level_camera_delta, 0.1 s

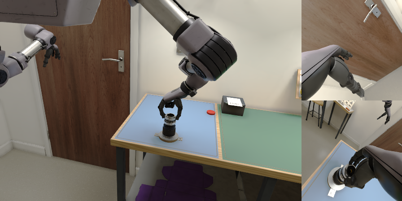R 107 431 822, 1 100 0, -95 1 31, 46, tips 15 14 124, 23 74 125, 5 75 126, -11 40 66, -27 37 59. L -551 292 1167, -25 94 24, -23 18 -96, 96, tips 15 12 123, 26 -105 124, 5 -106 125, -16 -106 122, -40 -102 103. Base. Camera 544, 2 40 92, 100 -5 0

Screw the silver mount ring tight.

R501500500500501500482t502533492i499485497m500484495r500500498l500500497 L500500500 B500500500
